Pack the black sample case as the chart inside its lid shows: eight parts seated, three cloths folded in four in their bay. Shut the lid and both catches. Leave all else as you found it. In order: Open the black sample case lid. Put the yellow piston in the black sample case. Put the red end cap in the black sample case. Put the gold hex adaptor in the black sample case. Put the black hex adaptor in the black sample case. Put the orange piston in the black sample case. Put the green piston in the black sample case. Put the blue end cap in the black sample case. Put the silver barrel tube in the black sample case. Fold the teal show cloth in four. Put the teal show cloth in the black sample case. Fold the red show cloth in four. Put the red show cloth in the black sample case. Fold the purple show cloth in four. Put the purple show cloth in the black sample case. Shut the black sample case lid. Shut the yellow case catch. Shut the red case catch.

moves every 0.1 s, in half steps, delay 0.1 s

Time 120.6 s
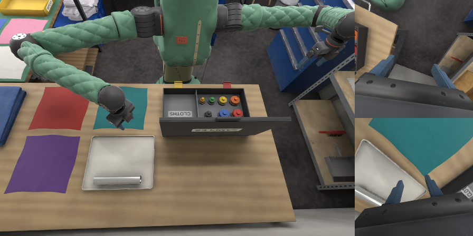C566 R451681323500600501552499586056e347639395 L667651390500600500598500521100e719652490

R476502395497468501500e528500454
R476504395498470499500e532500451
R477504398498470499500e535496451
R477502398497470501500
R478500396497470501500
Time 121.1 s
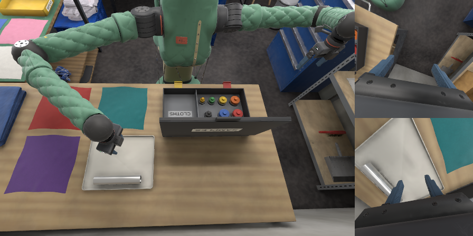C566 R444683296501600501526499597056e353639386 L667651390500600500598500521100e719653490

R478502396497470501500
R479508399497470501500
R480516404497474501500e546500446
R486530428500482500500
R492538452498490499500
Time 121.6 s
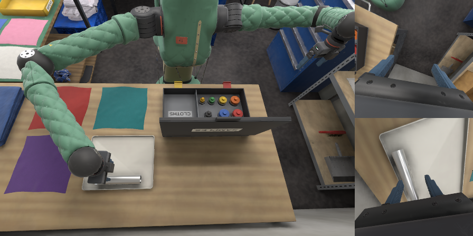C566 R439686270500600501501499600056e363639373 L667651390500600500598500521100e719653491

R496536475
R500520488497500501500
R500508496
R500502500
hold
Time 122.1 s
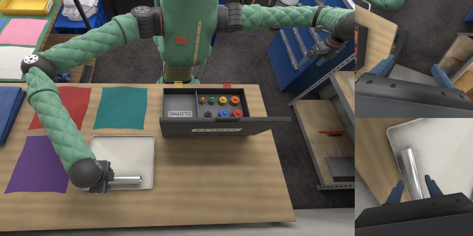C566 R438693265500600500498500600056e366641370 L667651391500600500598500521100e719653491

hold
R499502502
R499510502
R499522502
R497528501
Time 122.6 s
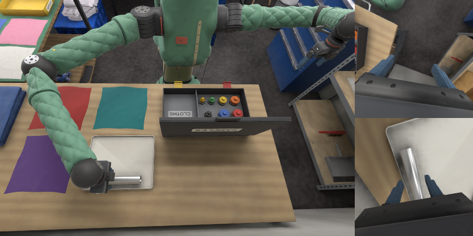C566 R438695265500600500498500600056e366642370 L667651390500600500598500521100e719653491

R497528501
R499524502
R499518502
R499508502
R499502502
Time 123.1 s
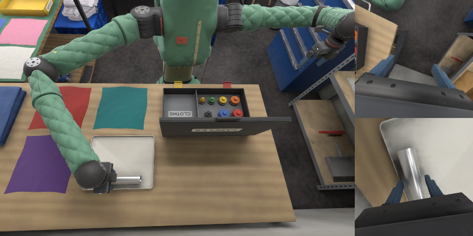C566 R438701265500600500498500600056e366645370 L667651390500600500598500521100e719653491

hold
hold
R499498502500500500492
hold
hold
R497498501500500500492
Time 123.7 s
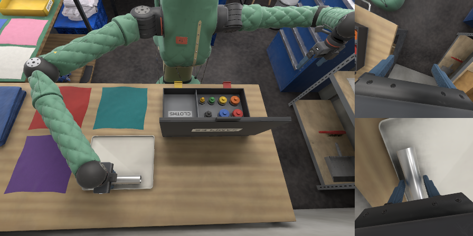C566 R438702265500600500498500600048e366645369 L667651390500600500598500521100e719653491

Re509496491
R499498502500500500492
hold
R499494502500500500492
hold
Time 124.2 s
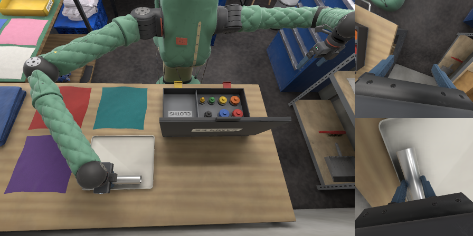C566 R438702265500600500498500600037e366644369 L667651390500600500598500521100e719653490

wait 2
R499484502
R498466503
R498440515498500499500
R499426534
R502440565497500498500e472484533
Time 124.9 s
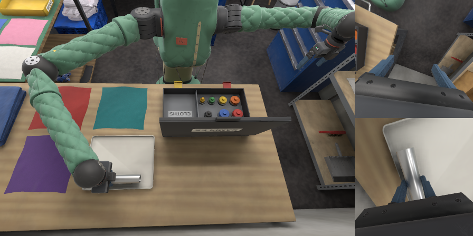C566 R438695266500600500498500600037e366642370 L667651390500600500598500521100e719653490

R505464590496500500500e459494548
R504480603496500500500e455500555
R504484608496500500500e457504556
R505486606497500498500e459504557
R505486606497498498500
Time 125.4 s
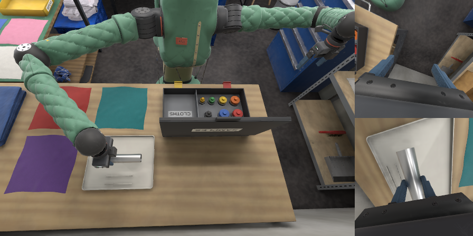C566 R439686288500600495498505600037e354640384 L667651391500600500598500521100e719653490

R506484609496498500500
R504484608496500500500
R505484606497500498500
R506486609497500498500
R510484609496500500500e475502553
